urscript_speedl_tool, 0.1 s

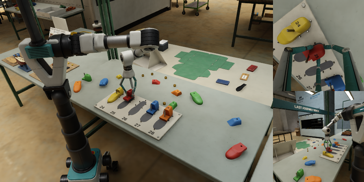R -127 896 1279, -1 100 -1, 99 1 -17, 45, tips 0 -29 199, 24 14 199, -26 14 199. Base. Camera 954, -5 57 82, 100 10 0

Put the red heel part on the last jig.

speedl(in_tool([-0.004, 0.003, 0.019, 0.00, 0.00, 0.00]), a=5)
rq_move(212)
set_thumb([0.000, 0.000, 0.000])
set_index([0.000, 0.000, 0.000])
set_middle([0.000, 0.000, 0.000])
set_base([0.000, 0.000, 0.00])
